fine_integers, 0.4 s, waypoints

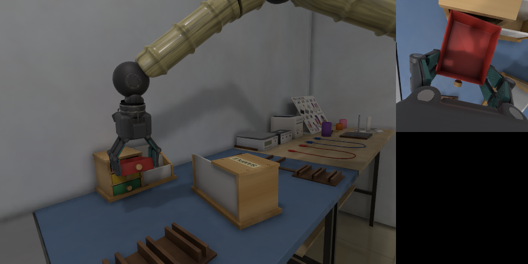R 909 65 128, 14 -10 -99, -58 -81 0, 92. Base. Camera 542 537 306, 35 -92 -16, -94 -34 -5
90950,6526,12792,29287,-9412,2513,9179,0,0,0

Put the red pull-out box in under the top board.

91367,6397,12729,29068,-9347,3217,8210,1,0,-2
